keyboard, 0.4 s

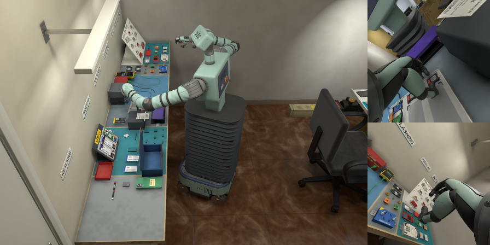R -44 1181 2274, -50 83 26, -82 -55 16, 19, tips 14 17 91, 14 61 92, 6 37 62. L -305 1443 1755, 1 100 -8, -100 1 3, 11, tips 15 -22 90, 14 -56 92, 6 -37 57. Base. Camera 1450, 0 66 75, 100 0 0

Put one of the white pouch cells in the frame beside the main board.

L> r20 w5 x1 middle 0 0 3
